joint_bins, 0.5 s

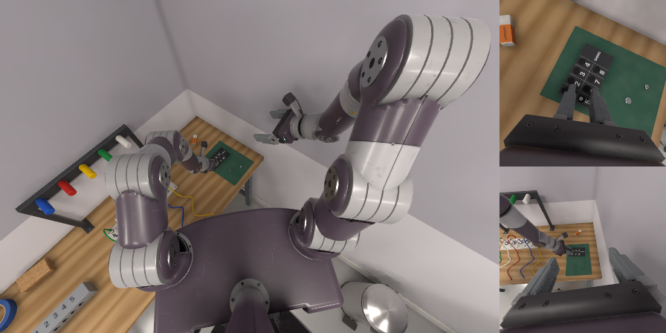R joints 17 8 15 139 106 47 13, 415 -134 404, 59 56 -59, 74 -66 11, 94. L joints -5 61 53 55 -36 -23 -168, 520 98 28, 46 -27 -84, -51 -86 0, 28. Torso joints 872. Camera 6 -11 928, 45 -7 -89, -16 -99 0

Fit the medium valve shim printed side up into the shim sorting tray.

128 128 128 128 128 128 128 255 105 108 132 142 124 130 132 79 128
